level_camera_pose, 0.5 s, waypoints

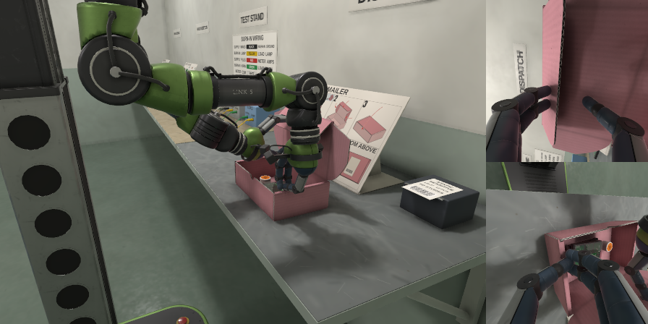R 99 316 675, -19 87 46, -34 -50 80, 0, tips 0 1 143, 12 7 146, -12 5 147. L 126 229 838, 91 -15 39, 14 99 6, 46, tips 0 32 145, 12 -31 147, -12 -32 147. Base. Camera 403, -1 35 94, 100 2 0
R525579419481587546466450580000t500500500i500500500m500500500 L531557460591485539514599506046t500500500i500500500m500500500 B500500500

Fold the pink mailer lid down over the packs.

R525580419480587546466450580000t500504499i500495498m500492497 L527548458592501540499600500039i500507498m500507498
